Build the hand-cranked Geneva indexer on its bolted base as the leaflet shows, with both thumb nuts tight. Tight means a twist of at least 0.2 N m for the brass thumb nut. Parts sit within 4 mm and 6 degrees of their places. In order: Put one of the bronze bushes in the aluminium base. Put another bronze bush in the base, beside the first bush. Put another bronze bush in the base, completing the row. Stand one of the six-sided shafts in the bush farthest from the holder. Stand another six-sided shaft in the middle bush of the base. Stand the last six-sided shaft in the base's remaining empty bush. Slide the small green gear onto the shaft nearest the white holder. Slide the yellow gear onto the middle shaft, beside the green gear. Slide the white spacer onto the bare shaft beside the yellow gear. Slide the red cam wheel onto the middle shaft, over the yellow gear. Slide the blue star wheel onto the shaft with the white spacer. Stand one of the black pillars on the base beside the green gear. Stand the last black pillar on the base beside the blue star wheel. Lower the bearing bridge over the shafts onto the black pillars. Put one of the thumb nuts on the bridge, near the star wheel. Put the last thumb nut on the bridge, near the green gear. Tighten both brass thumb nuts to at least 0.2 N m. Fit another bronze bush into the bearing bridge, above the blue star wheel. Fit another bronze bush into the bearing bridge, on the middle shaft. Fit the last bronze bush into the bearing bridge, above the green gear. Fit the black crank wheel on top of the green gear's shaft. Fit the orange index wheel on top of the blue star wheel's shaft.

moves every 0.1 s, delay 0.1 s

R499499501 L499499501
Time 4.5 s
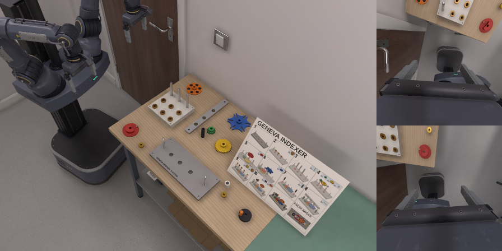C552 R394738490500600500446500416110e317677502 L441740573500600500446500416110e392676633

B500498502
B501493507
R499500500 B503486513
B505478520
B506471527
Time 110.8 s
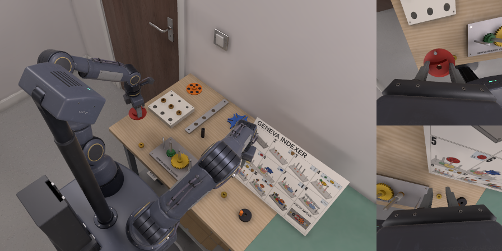C552 R555791423500600500590500456032e524690364 L446783488500600500550500413049e394679451

L526499491500480500500
L524499490500480499500
L523499488500480499500
L523500486500480499500
L522500485500480500500
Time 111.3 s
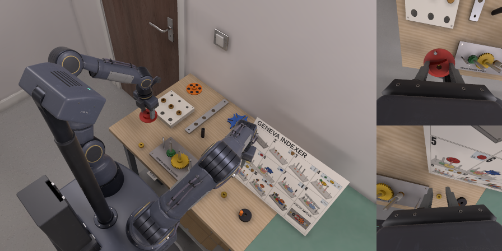C552 R555791423500600500590500456032e524690364 L458783483500600500577500436049e401679454

L520499485500480500500e512503505
L519499483500480500500
L517499481500480499500
L517499480500480499500
L515499479500480500500
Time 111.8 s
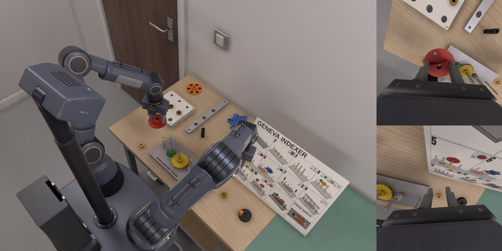C552 R555791423500600500590500456032e524690364 L469783475500600501595500468049e407680455

L515500477500480500500
L514499476500480500500
L513499475499480499500
L513499475499480499500
L512500475500480500500
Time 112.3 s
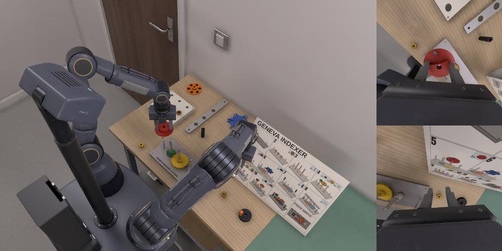C552 R555791422500600500590500456032e524690364 L477783463500600500600500503049e413680453

L513500475500480500500
L512501475500480500500
L511502478500482500500
L506507486500489500500
L502511494
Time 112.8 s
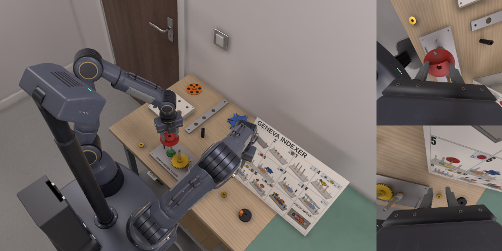C552 R555791422500600500590500456032e524690364 L483784451499600500593500538049e420679450

L499509499
hold
hold
hold
hold
hold
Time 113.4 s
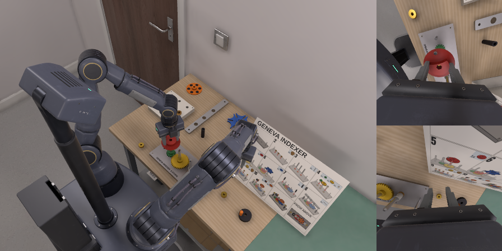C552 R555791422500600500590500456032e524690364 L484787449500600500591500541049e423680450

L499499500
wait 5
L511500490
L522500482500499500500
L525502480
L519504484
L510507491
